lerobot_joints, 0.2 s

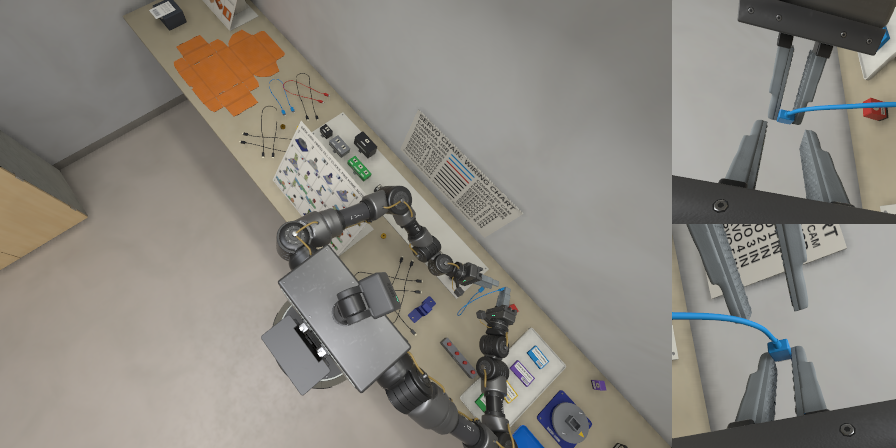R joints 31 65 -57 113 13 -12 -22, 601 -308 1029, 88 47 -11, 14 -5 99, 15. L joints 82 -7 -122 81 26 -33 6, 578 -257 1036, 55 -83 -12, -14 5 -99, 31. Torso joints 778. Base. Camera -61 -8 2284, 25 22 -94, 78 -63 6
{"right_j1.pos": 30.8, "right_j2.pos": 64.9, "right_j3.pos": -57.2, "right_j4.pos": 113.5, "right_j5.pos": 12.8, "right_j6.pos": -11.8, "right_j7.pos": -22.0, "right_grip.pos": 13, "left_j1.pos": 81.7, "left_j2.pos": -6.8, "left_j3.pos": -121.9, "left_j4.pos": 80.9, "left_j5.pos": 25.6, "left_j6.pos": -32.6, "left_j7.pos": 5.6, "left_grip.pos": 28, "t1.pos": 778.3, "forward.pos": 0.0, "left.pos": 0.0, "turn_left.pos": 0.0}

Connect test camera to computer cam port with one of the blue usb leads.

{"right_j1.pos": 30.8, "right_j2.pos": 64.9, "right_j3.pos": -57.2, "right_j4.pos": 113.5, "right_j5.pos": 12.8, "right_j6.pos": -11.7, "right_j7.pos": -22.0, "right_grip.pos": 0, "left_j1.pos": 80.9, "left_j2.pos": -8.5, "left_j3.pos": -121.2, "left_j4.pos": 76.9, "left_j5.pos": 24.2, "left_j6.pos": -30.8, "left_j7.pos": 6.6, "left_grip.pos": 28, "t1.pos": 778.3, "forward.pos": 0.0, "left.pos": 0.0, "turn_left.pos": 0.0}
